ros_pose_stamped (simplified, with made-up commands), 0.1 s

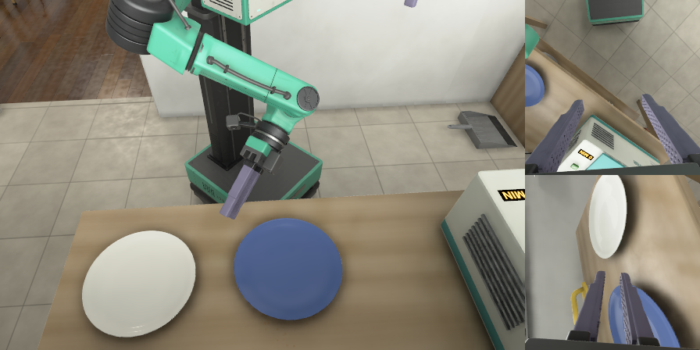R 394 -463 84, 12 -86 -50, -7 50 -86, 20. L 478 -54 368, 0 0 -100, 0 100 0, 80. Camera 687 -688 621, -44 47 -77, 75 67 -2
right_pose: {position: {x: 0.3937, y: -0.4627, z: 0.0839}, orientation: {x: -0.062, y: 0.865, z: -0.497, w: 0.033}}
right_gripper: {position: 0.0200}
left_pose: {position: {x: 0.4778, y: -0.0545, z: 0.3682}, orientation: {x: 0.001, y: -1.000, z: -0.002, w: 0.001}}
left_gripper: {position: 0.0800}

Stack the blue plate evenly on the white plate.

right_pose: {position: {x: 0.4139, y: -0.4212, z: 0.0748}, orientation: {x: -0.115, y: 0.860, z: -0.494, w: 0.063}}
left_pose: {position: {x: 0.4787, y: -0.0536, z: 0.3678}, orientation: {x: 0.001, y: -1.000, z: -0.001, w: 0.001}}
